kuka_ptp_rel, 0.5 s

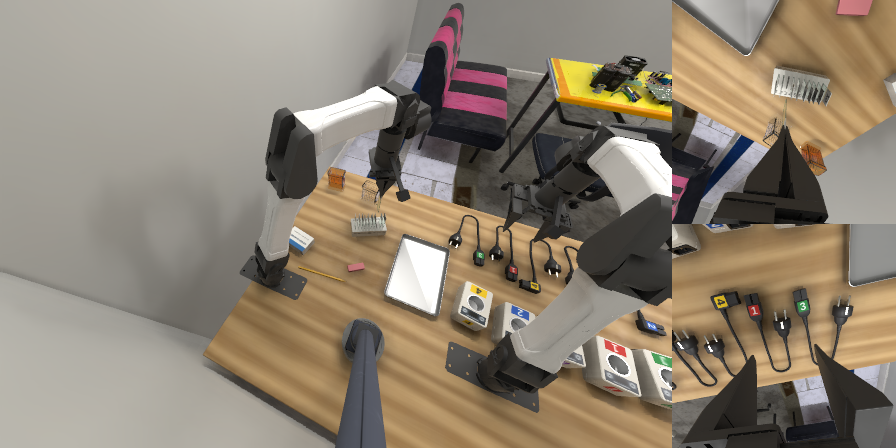R joints 0 26 71 84 88 0, 399 -296 127, -2 4 -100, 1 100 4, 75. L joints 33 23 67 85 96 59, 356 85 158, 12 4 -99, -44 90 -2, 0. Camera -94 29 634, 52 23 -82, 40 -92 0

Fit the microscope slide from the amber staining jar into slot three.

L: PTP_REL {A1 2.31, A2 -2.64, A3 11.93, A4 -8.79, A5 -0.15, A6 3.86}
